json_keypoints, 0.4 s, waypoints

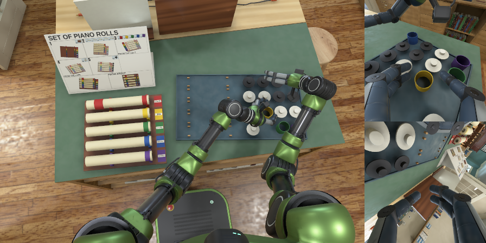R 640 -382 161, 54 73 -43, -34 65 68, 17, tips 0 -18 145, 12 17 147, -12 16 147. L 506 -373 95, 36 -75 -56, -90 -43 0, 56, tips 0 37 145, 12 -36 146, -12 -36 147. Base. Camera 159 47 1194, 30 -3 -95, -12 -99 0
{"right": {"points": [576.1, -469.6, 213.0, 646.7, -394.6, 148.8, 634.0, -370.3, 173.9], "thumb": [0.0, -17.7, 145.3], "index": [11.5, 16.8, 146.8], "middle": [-11.5, 16.4, 146.5]}, "left": {"points": [463.2, -283.5, 162.3, 471.9, -389.8, 95.4, 540.7, -357.0, 95.6], "thumb": [0.0, 37.3, 145.3], "index": [11.5, -35.9, 146.2], "middle": [-11.5, -36.2, 146.5]}, "base": [0.0, 0.0, 0.000]}

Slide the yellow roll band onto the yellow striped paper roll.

{"right": {"points": [575.8, -469.7, 213.3, 646.5, -394.7, 149.0, 633.7, -370.3, 174.3], "thumb": [0.0, -17.3, 145.9], "index": [11.5, 16.7, 146.8], "middle": [-11.5, 16.7, 146.6]}, "left": {"points": [462.1, -285.1, 111.7, 471.5, -391.4, 44.6, 540.4, -357.7, 44.8], "thumb": [0.0, 37.6, 145.3], "index": [11.5, -36.2, 146.2]}, "base": [0.0, -0.1, 0.000]}
